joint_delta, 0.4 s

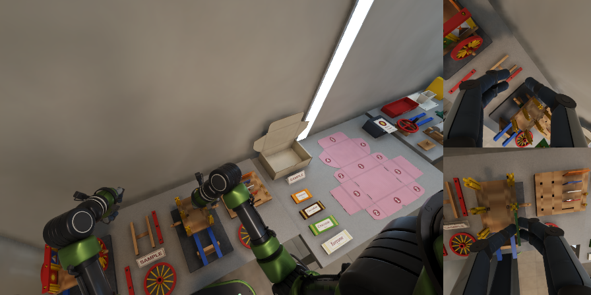R joints -25 -2 120 33 -98 107, 424 -10 1064, 22 -2 -98, 25 -97 8, 0, tips 0 -8 145, 12 8 146, -12 8 147. L joints 20 -16 138 29 -75 130, 443 298 1121, 32 14 -94, 84 -50 22, 26, tips 0 22 145, 12 -20 146, -12 -21 146. Torso joints 794. Base. Head -10 51. Camera 107 -12 1793, 61 -11 -78, -17 -98 0

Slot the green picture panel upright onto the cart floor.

R501495489504512489500t500513494i500490495m500490496 L500500500500500500499t500500500i500500500m500501500 B500500500
